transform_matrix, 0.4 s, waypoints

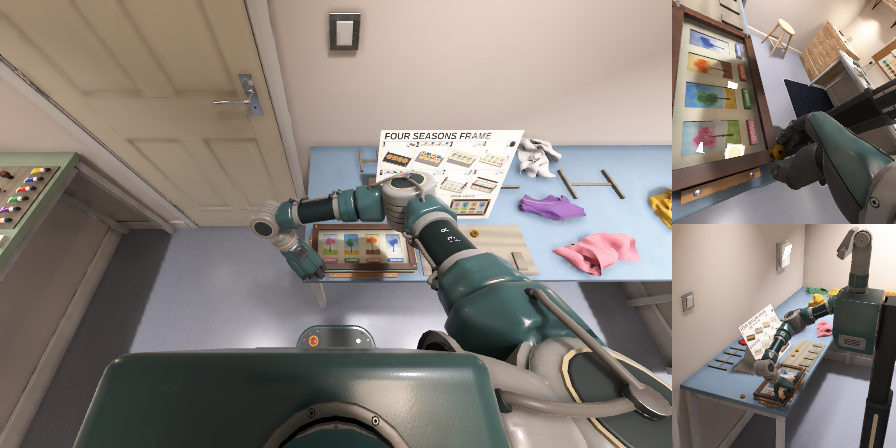R 323 72 832, 0 1 -100, -64 -77 -1, 29, tips 15 25 124, 23 70 126, 6 69 125, -10 40 66, -21 39 60. Base. Head 0 62. Camera 117 0 1495, 47 0 -88, 0 -100 0
matrix: 0.768 -0.641 0.002 0.323 -0.641 -0.768 0.007 0.072 -0.003 -0.006 -1.000 0.832; gripper: 0.029; thumb: 0.015 0.025 0.124; index: 0.023 0.070 0.126; middle: 0.006 0.069 0.125; ring: -0.010 0.040 0.066; little: -0.021 0.039 0.060
base: 0.000 0.000 0.000
head: 0.001 1.081

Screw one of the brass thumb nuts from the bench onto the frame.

matrix: 0.755 -0.655 0.002 0.324 -0.655 -0.755 0.006 0.072 -0.002 -0.005 -1.000 0.833; gripper: 0.022; thumb: 0.015 0.030 0.124; index: 0.024 0.068 0.126; middle: 0.006 0.064 0.125
